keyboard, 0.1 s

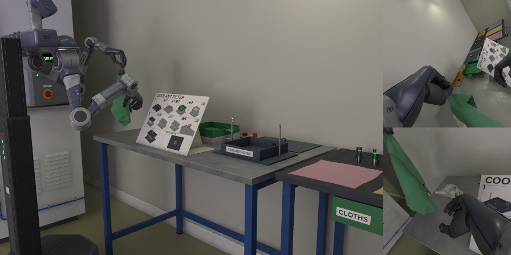R -353 209 1946, -53 70 47, 66 0 75, 29, tips 15 25 125, 21 69 125, 4 69 125, -12 69 122, -28 71 109. L -411 -7 2137, 42 91 -4, -90 42 10, 0, tips 17 -46 120, 22 -52 126, 5 -42 123, -12 -47 122, -27 -49 109. Base. Camera 1270, 0 17 99, 100 1 0

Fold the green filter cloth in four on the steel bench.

R> x1
